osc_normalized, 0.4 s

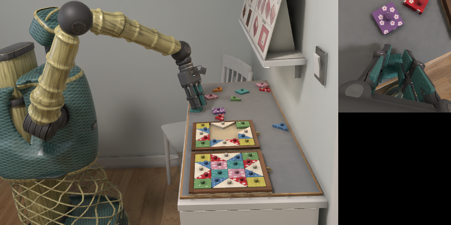R 710 -57 45, 28 -19 -94, -57 -82 0, 25. Base. Camera 904 -1588 629, -19 91 -37, 98 17 -9

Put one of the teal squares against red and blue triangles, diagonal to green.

[0.000, -0.003, -0.007, 0.000, 0.000, 0.000, 0.56, 0.000, 0.000, 0.000]
